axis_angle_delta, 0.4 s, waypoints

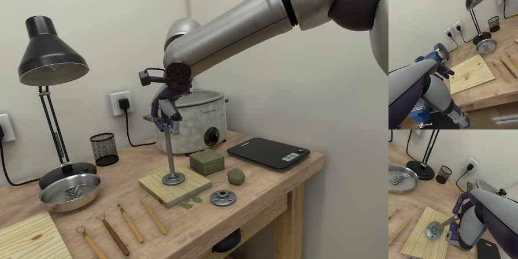R 631 -61 1029, 0 0 -100, 100 -4 0, 4, tips 17 32 113, 25 69 114, 5 36 98, -11 30 86. L 352 324 1143, 0 -1 -100, -93 -37 0, 106, tips 17 12 136, 28 -115 137, 5 -116 138, -18 -116 134. Camera 58 182 1229, 83 -47 -30, -51 -85 -10

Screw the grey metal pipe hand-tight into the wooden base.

right position: 0.3 0.1 0.2; rotation: 0.01 -0.01 1.00 32.6; gripper: 0.5; thumb: 0.0 0.0 0.0; index: 0.0 0.0 0.0; middle: 0.0 0.3 0.4; ring: 0.0 0.0 0.2
left position: 0.0 0.0 0.0; rotation: 1.00 0.08 -0.03 0.1
